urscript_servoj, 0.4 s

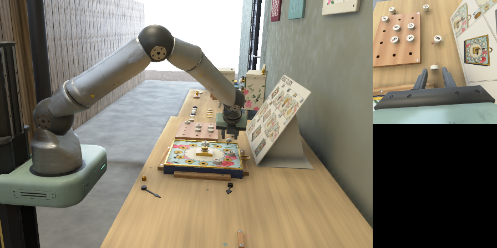R joints 6 50 40 90 13 34 -82, 582 335 46, 1 63 -78, 100 -1 0, 37. Torso joints 475. Base. Camera 519 -937 453, -8 96 -28, 100 9 3
servoj([0.1127, 0.8684, 0.6926, 1.5768, 0.2337, 0.5966, -1.4261])
rq_move(169)
set_torso([0.475])
set_base([0.000, 0.000, 0.0000])

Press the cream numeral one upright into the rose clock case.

servoj([0.0917, 0.9233, 0.6879, 1.5473, 0.2122, 0.5938, -1.4522])
